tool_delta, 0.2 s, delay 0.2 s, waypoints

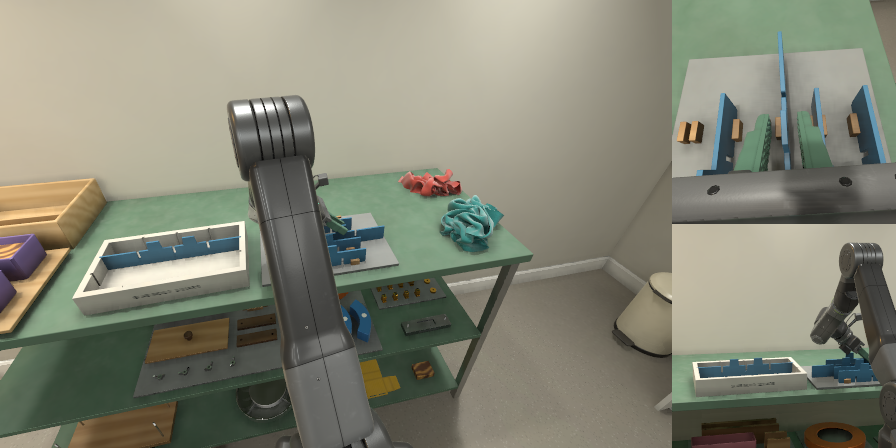R 14 521 722, 72 67 18, 25 0 -97, 23. Base. Camera 595, 0 58 82, 100 0 0

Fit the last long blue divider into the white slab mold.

R500500500501500500477 B500500500
